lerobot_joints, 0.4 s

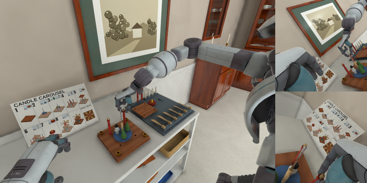R joints 123 18 -105 100 57 -55 67, 732 175 168, 3 2 -100, 86 50 4, 3, tips 22 41 152, 24 73 154, 9 55 79. L joints 28 50 43 99 104 -89 -46, 559 600 295, 37 -35 -86, -61 60 -51, 62, tips 22 -17 153, 30 -99 154, 6 -99 154. Torso joints 447. Camera 224 640 664, 56 -68 -47, -77 -63 -2
{"right_j1.pos": 122.8, "right_j2.pos": 17.7, "right_j3.pos": -105.3, "right_j4.pos": 100.2, "right_j5.pos": 56.9, "right_j6.pos": -55.0, "right_j7.pos": 67.2, "right_grip.pos": 3, "right_thumb_x.pos": 22.4, "right_thumb_y.pos": 40.6, "right_thumb_z.pos": 152.2, "right_index_x.pos": 24.3, "right_index_y.pos": 73.1, "right_index_z.pos": 154.2, "right_middle_x.pos": 8.9, "right_middle_y.pos": 55.4, "right_middle_z.pos": 78.6, "left_j1.pos": 28.5, "left_j2.pos": 50.4, "left_j3.pos": 42.9, "left_j4.pos": 98.8, "left_j5.pos": 104.0, "left_j6.pos": -88.5, "left_j7.pos": -45.9, "left_grip.pos": 52, "left_thumb_x.pos": 21.5, "left_thumb_y.pos": -17.1, "left_thumb_z.pos": 153.3, "left_index_x.pos": 29.7, "left_index_y.pos": -99.4, "left_index_z.pos": 154.5, "left_middle_x.pos": 6.0, "left_middle_y.pos": -98.8, "left_middle_z.pos": 154.5, "t1.pos": 447.1}

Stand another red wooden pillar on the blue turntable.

{"right_j1.pos": 122.3, "right_j2.pos": 17.7, "right_j3.pos": -105.5, "right_j4.pos": 100.0, "right_j5.pos": 56.3, "right_j6.pos": -54.8, "right_j7.pos": 67.3, "right_grip.pos": 0, "right_thumb_x.pos": 24.5, "right_thumb_y.pos": 53.4, "right_thumb_z.pos": 148.3, "right_index_x.pos": 25.8, "right_index_y.pos": 60.7, "right_index_z.pos": 149.9, "right_middle_x.pos": 8.9, "right_middle_y.pos": 55.4, "right_middle_z.pos": 78.5, "left_j1.pos": 28.5, "left_j2.pos": 50.4, "left_j3.pos": 42.9, "left_j4.pos": 98.8, "left_j5.pos": 104.0, "left_j6.pos": -88.5, "left_j7.pos": -45.9, "left_grip.pos": 52, "left_thumb_x.pos": 21.7, "left_thumb_y.pos": -17.0, "left_thumb_z.pos": 153.3, "left_index_x.pos": 29.7, "left_index_y.pos": -99.7, "left_index_z.pos": 154.8, "left_middle_x.pos": 6.0, "left_middle_y.pos": -99.0, "left_middle_z.pos": 154.5, "t1.pos": 447.1}
